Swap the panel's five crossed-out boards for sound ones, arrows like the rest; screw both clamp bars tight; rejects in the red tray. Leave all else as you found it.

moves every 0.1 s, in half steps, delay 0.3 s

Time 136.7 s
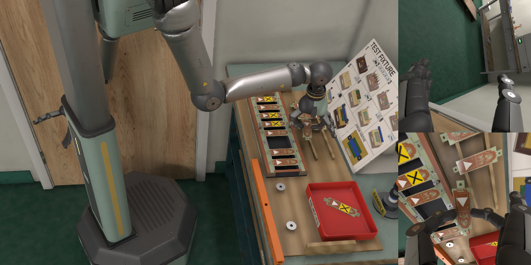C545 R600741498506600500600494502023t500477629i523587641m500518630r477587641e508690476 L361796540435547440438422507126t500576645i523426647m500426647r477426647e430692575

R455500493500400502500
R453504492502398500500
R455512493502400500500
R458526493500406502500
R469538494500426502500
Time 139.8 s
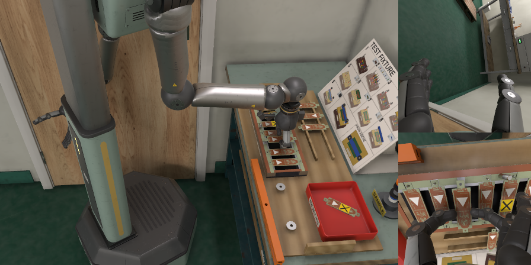C545 R580751495500600506492494599023t500477629i523595635m500518631r477590639e492692481 L361796540435547440438422507126t500576645i523426647m500426647r477426647e430692575

R498514500
R498510500
R498508500
R496510499500498500500i500504497
hold
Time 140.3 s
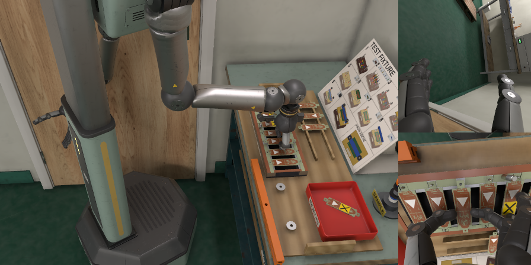C545 R580754495500600506492494599023t500477629i523595635m500518631r477590639e492692480 L361796540435547440438422507126t500576645i523426647m500426647r477426647e430692575

Ri500504497m500497500
Ri500503498
Rt500502500
Ri500502498
hold
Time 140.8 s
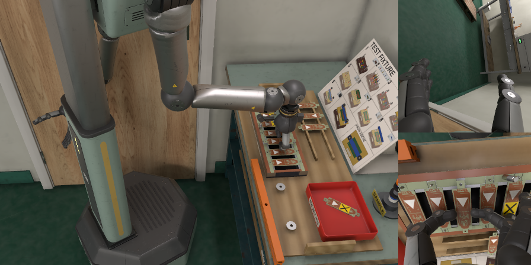C545 R580754495500600506491494599023t500477628i523599632m500518630r477590639e492692480 L361796540435547440438422507126t500576645i523426647m500426647r477426647e430692575

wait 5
R498504500
R498498500
R496492499
R498486500i500499501
hold
R498494500
hold
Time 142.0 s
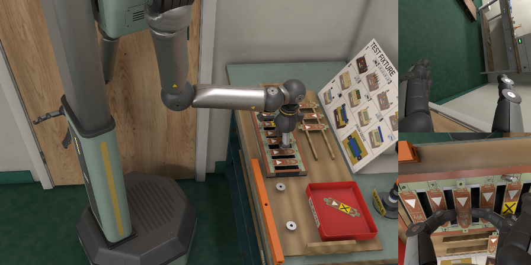C545 R580753495500600506491494599023t500477629i523601630m500518631r477590639e492692481 L361796540435547440438422507126t500576645i523426647m500426647r477426647e430692575

Ri500501500
hold
hold
R498502500
R496504499
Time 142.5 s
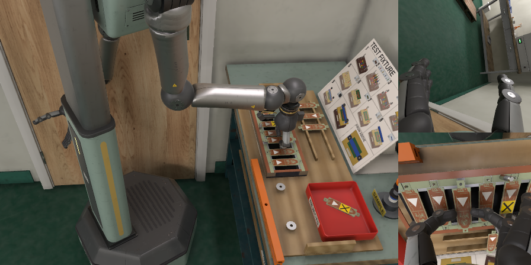C545 R580752495500600506491494599023t500477629i523602630m500518631r477590639e492692481 L361796540435547440438422507126t500576645i523426647m500426647r477426647e430692575

R496508499
R498508500
R498508500
R498506500
R498504500i500501499r500502499
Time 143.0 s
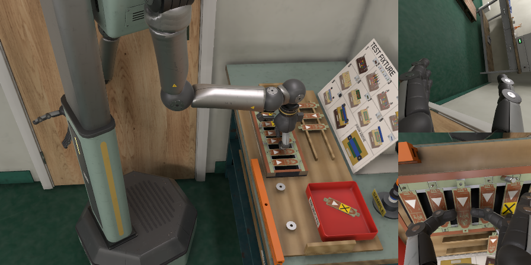C545 R580754495500600506491494599023t500477629i523601630m500518631r477590639e492692480 L361796540435547440438422507126t500576645i523426647m500426647r477426647e430692575

R498504500r500502499
R498502500
Rr500502499
Rm500498500
hold
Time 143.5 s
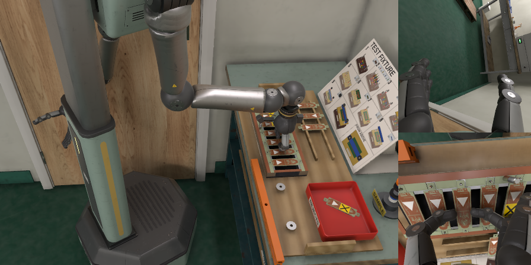C545 R580755495500600507491493599023t500477629i523601631m500518631r477593637e492692480 L361796540435547440438422507126t500576645i523426647m500426647r477426647e430692575

Ri500501499
R498500500496500499500t500501500m500499499
Rt500499500i500501500m500500499r500499501
R498498498496500499500m500501499
R498496500494500501500t500498500
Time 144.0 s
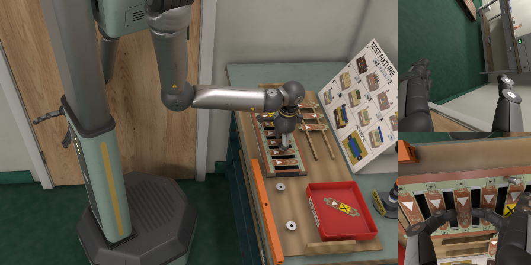C545 R580755495500600506491494599023t500478629i523600631m500518632r477595636e492692479 L361796540435547440438422507126t500576645i523426647m500426647r477426647e430692575

R498494500t500498500i500500501m500502500
R500490502496500499500t500496500i500498502m500504500
R498482518t500494500i500501500m500507500r500501499
R496474538t500496500i500501499r500505496
R494482570t500498500r500507494
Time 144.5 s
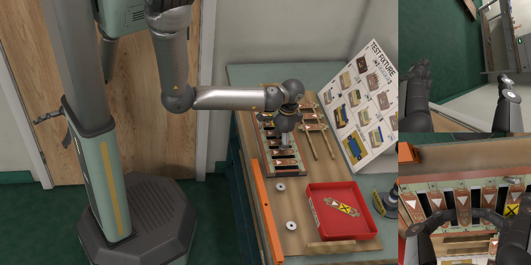C545 R580754495500600502491498600027t500476629i523601631m500520631r477594636e492692477 L361796540435547440438422507126t500576645i523426647m500426647r477426647e430692575

R490492596i500502498r500507494
R491498584r500504497
R492500558i500501499r500504496
R496500528
R498498508r500503497
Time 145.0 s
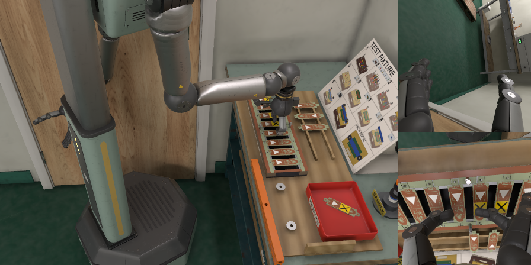C545 R578750514500600501491499600036t500472628i523602630m500526631r477598633e495692479 L361796540435547440438422507126t500576645i523426647m500426647r477426647e430692575

hold
hold
hold
R498510502502502500500
R496520501504502501500
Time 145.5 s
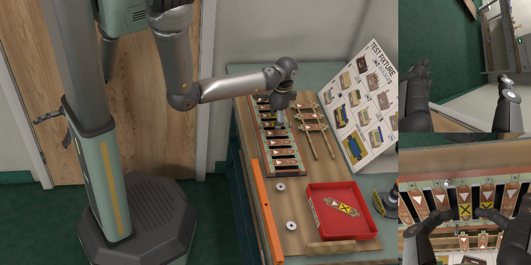C545 R578750517500600502491498600036t500472628i523602629m500526631r477602629e496692480 L361796540435547440438422507126t500576645i523426647m500426647r477426647e430692575

R496522499
R498518498
hold
hold
R498502500t500501501m500498499
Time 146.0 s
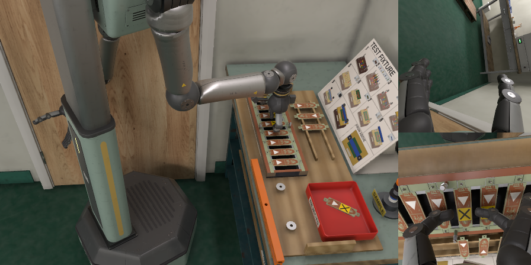C545 R578755518500600503492497600036t500472628i523602629m500526631r477602629e496692480 L361796540435547440438422507126t500576645i523426647m500426647r477426647e430692575

Rt500504501m500494499
Rm500495500
Rt500504501m500495500
Rt500503501m500495500
hold
Rt500503500m500497500
